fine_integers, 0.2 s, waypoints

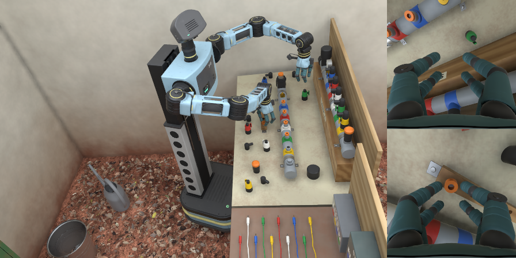R 358 135 40, 0 0 -100, -74 67 0, 27, tips 19 -22 131, 19 22 131, -19 22 131, -19 -22 131. L 517 331 213, 0 0 -100, 15 99 0, 34, tips 19 25 131, 19 -26 131, -19 -25 131, -19 25 131. Base. Camera 828 -1234 1380, -43 61 -67, 89 41 -20
35770,13504,4016,12760,-28687,-2,2714,1858,-2171,13111,1857,2162,13076,-1857,2163,13076,-1857,-2161,13077,51726,33070,21346,2439,31313,-42,3440,1853,2504,13093,1857,-2556,13138,-1857,-2500,13100,-1857,2544,13113,0,0,0

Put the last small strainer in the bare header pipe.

35768,13442,4045,12681,-28672,-19,2384,1858,-1985,13211,1857,1983,13080,-1857,2249,13108,-1857,-2247,13109,51706,32990,21405,2439,31313,-31,3555,1852,2571,13077,1857,-2628,13134,-1857,-2473,13101,-1857,2524,13113,-15,4,1
